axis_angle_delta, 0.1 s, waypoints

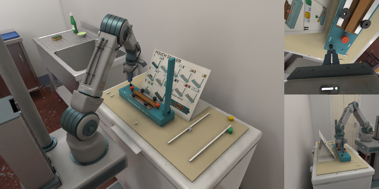R 502 314 115, -8 15 -99, -89 -46 1, 5. Base. Camera -73 -601 764, 48 66 -58, 78 -62 -6

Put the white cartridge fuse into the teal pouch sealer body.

position: 0.1 -0.1 -0.1; rotation: 0.71 -0.66 -0.26 0.2; gripper: 0.0
base: 0.0 0.0 0.0
